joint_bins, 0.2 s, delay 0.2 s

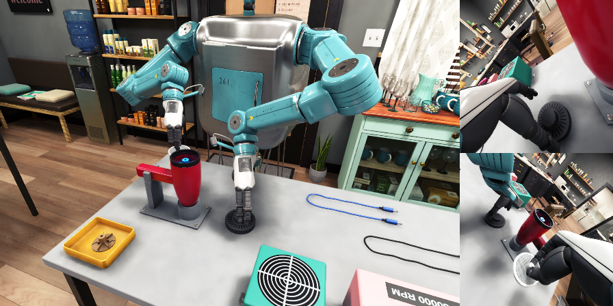R joints 49 35 -63 136 31 -90 50, 366 -65 164, 0 0 -100, 86 51 0, 0, tips 15 35 124, 16 57 125, 6 44 68. L joints 90 31 -124 122 39 -90 140, 403 182 67, 0 1 -100, -81 -58 0, 96, tips 15 11 123, 23 -102 125, 7 -104 126. Torso joints 363. Base. Camera 873 420 518, -75 -44 -48, -51 86 1

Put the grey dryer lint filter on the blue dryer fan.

149 105 134 103 142 121 120 0 128 128 128 128 128 128 128 128 128 128 128 128 128 128 128 128 255 128 128 128 128 128 128 128 128 128 128 128 128 128
